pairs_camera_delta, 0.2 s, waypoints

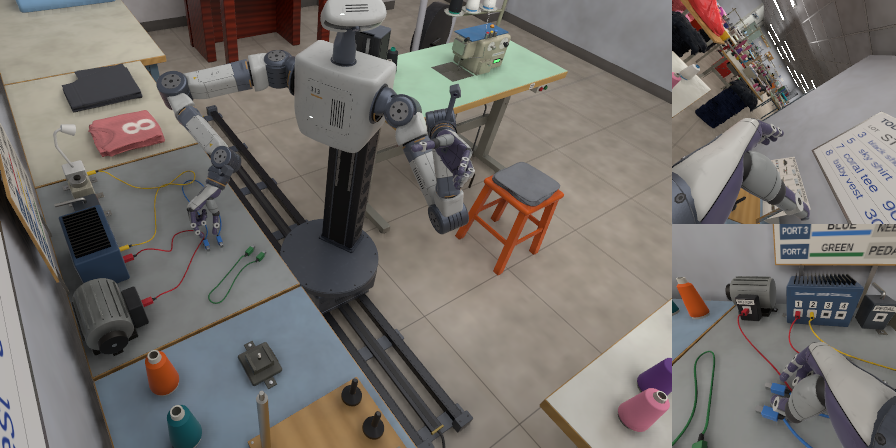R -381 24 1352, 19 96 20, -91 25 -34, 12, tips 15 28 125, 15 66 125, 6 44 74, -10 40 66, -21 39 59. L 220 -137 982, -65 40 -65, -74 -52 42, 96, tips 15 12 123, 21 -106 124, 4 -106 125, -13 -107 122, -28 -104 102. Base. Camera 1851, 8 -70 -71

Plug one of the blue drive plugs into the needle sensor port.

R: position x=+1 y=-1 z=+1 rotation rx=+0.0 ry=+0.0 rz=-0.2 grip=+1 thumb thumb_x=+0 thumb_y=+0 thumb_z=+0 index index_x=+0 index_y=+0 index_z=+0 middle middle_x=+0 middle_y=+0 middle_z=+0 ring ring_x=+0 ring_y=+0 ring_z=+0 little little_x=+0 little_y=+0 little_z=+0 | L: position x=+0 y=+0 z=+0 | base forward=+0 left=+0 turn_left=+0.0
